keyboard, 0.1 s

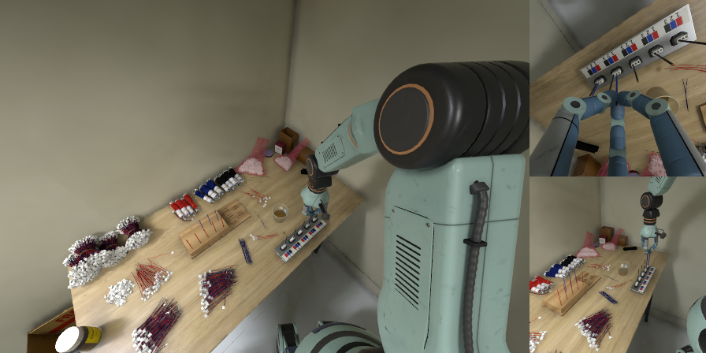R 178 639 376, 6 100 -2, -94 6 34, 0, tips 0 -9 147, 5 3 146, -6 3 146. Base. Camera 796, 0 76 66, 100 0 0

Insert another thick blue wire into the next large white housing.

> d2 f1 w2 e1 j1
